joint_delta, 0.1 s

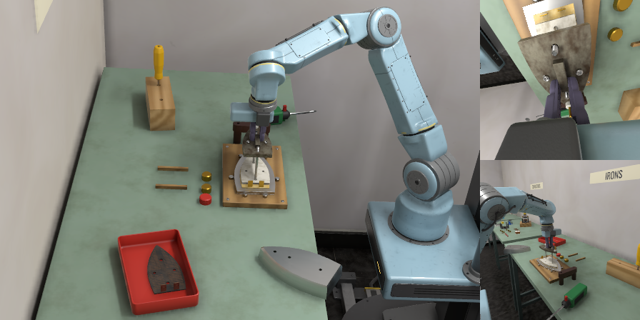R joints 48 32 75 98 -63 93 -85, 518 6 135, 1 -7 -100, 100 3 0, 11. Torso joints 373. Base. Camera 659 1634 1165, -5 -83 -56, -100 2 6

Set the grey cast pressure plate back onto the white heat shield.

R500529501539487456550489 B500500500
